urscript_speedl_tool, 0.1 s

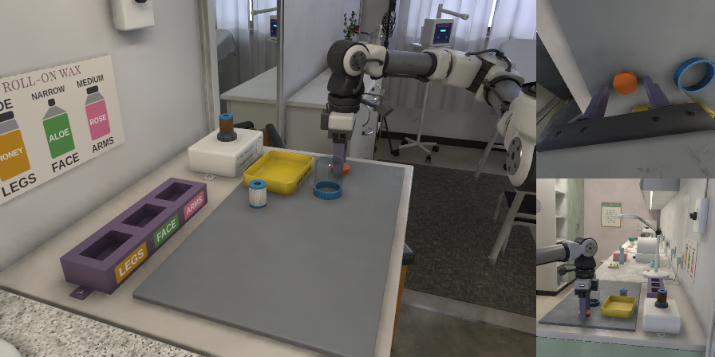R 156 354 814, 0 100 -1, -27 -1 -96, 61. Base. Camera 385, 0 43 90, 100 0 0

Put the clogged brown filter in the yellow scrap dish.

speedl(in_tool([-0.148, -0.004, -0.144, 0.00, 0.00, 0.00]), a=5)
rq_move(114)
set_base([0.000, 0.000, 0.00])
